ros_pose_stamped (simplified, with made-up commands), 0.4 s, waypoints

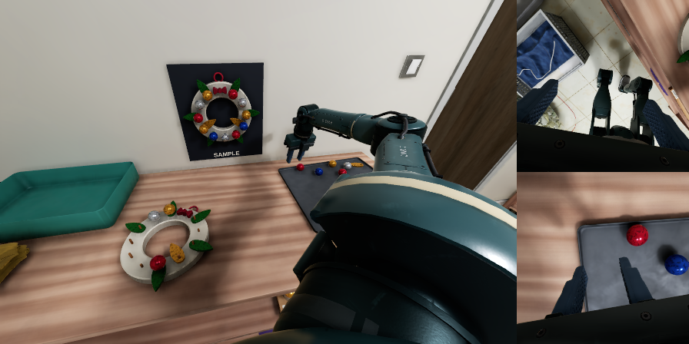R 406 -687 97, 20 -10 -97, -45 -89 -1, 42. L 362 206 346, 0 0 -100, 0 -100 0, 110. Base. Head -50 35. Camera 86 -68 505, 53 -63 -57, -77 -64 0
right_pose: {position: {x: 0.4059, y: -0.6867, z: 0.0967}, orientation: {x: 0.967, y: -0.231, z: 0.110, w: 0.023}}
right_gripper: {position: 0.0423}
left_pose: {position: {x: 0.3619, y: 0.2062, z: 0.3464}, orientation: {x: 1.000, y: 0.000, z: 0.000, w: 0.001}}
left_gripper: {position: 0.1100}
base: {forward: 0.0000, left: 0.0000, turn_left: 0.000}
head: {pan: -0.874, tilt: 0.612}

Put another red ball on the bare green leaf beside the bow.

right_pose: {position: {x: 0.4024, y: -0.7513, z: 0.0739}, orientation: {x: 0.940, y: -0.315, z: 0.124, w: 0.041}}
left_pose: {position: {x: 0.3620, y: 0.2064, z: 0.3457}, orientation: {x: 1.000, y: 0.000, z: 0.000, w: 0.000}}
base: {forward: -0.0005, left: -0.0001, turn_left: 0.000}
